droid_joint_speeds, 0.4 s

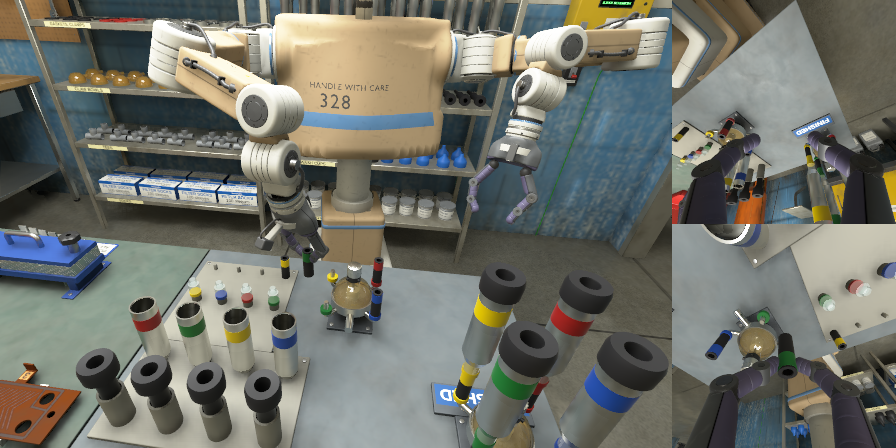R joints 98 13 -110 75 -70 31 -77, 390 -121 930, -27 21 -94, -63 -77 1, 12, tips 0 -11 144, 0 18 145. L joints 109 57 -98 138 -72 -2 42, 343 250 1000, 27 -22 -94, 65 76 0, 54, tips 0 36 146, 0 -35 147. Torso joints 525. Base. Camera 950 -104 1357, -84 5 -54, 4 100 3

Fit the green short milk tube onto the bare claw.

[-0.19, -0.44, -0.25, -0.73, 0.13, 0.22, -0.20, 1.00, 0.000, 0.000, 0.000, 0.000, 0.000, 0.000, 0.00, -0.01, 0.00, 0.00, 0.00, 0.00, 0.01, 0.57, 0.000, 0.000, 0.000, 0.000, 0.000, 0.000, 0.000, 0.000, 0.000, 0.000]
